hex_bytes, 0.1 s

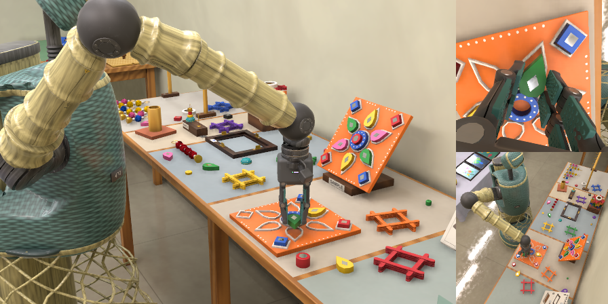R 140 625 1299, -1 100 1, -100 -1 5, 31. Base. Camera 1487, -1 34 94, 100 3 0

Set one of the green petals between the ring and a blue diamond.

80E80080E80C7FE809C92800800800
